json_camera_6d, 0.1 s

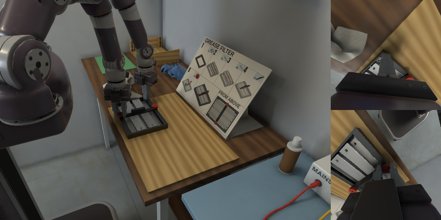R -183 12 972, 0 83 56, -100 -3 4, 24. L -86 -65 1105, 0 83 56, 84 30 -44, 0. Base. Camera 613, 0 -83 -56
{"right": {"position": [-0.183, 0.012, 0.972], "rotation": [-0.047, 0.561, -0.827, -0.999, -0.031, 0.036], "gripper": 0.024}, "left": {"position": [-0.086, -0.065, 1.105], "rotation": [0.535, -0.476, 0.698, 0.845, 0.301, -0.442], "gripper": 0.000}, "base": [0.000, 0.000, 0.000]}

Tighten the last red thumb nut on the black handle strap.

{"right": {"position": [-0.183, 0.012, 0.972], "rotation": [-0.050, 0.560, -0.827, -0.999, -0.033, 0.038], "gripper": 0.015}, "left": {"position": [-0.086, -0.064, 1.106], "rotation": [0.535, -0.478, 0.697, 0.845, 0.300, -0.443], "gripper": 0.000}, "base": [0.000, 0.000, 0.000]}
